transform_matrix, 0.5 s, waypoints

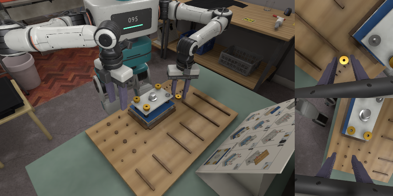R 441 -221 153, 0 0 -100, 94 34 0, 50. L 434 85 38, 0 0 -100, -45 -89 0, 42. Base. Camera 890 -369 619, -62 38 -69, 51 86 1
right matrix: -0.342 0.940 0.001 0.441 0.940 0.342 0.002 -0.221 0.001 0.002 -1.000 0.153; gripper: 0.050
left matrix: 0.895 -0.447 0.000 0.434 -0.447 -0.895 -0.002 0.085 0.001 0.001 -1.000 0.038; gripper: 0.042
base: 0.000 0.000 0.000

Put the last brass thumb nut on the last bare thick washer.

left matrix: 0.894 -0.448 0.000 0.434 -0.448 -0.894 -0.001 0.085 0.000 0.001 -1.000 0.043; gripper: 0.022
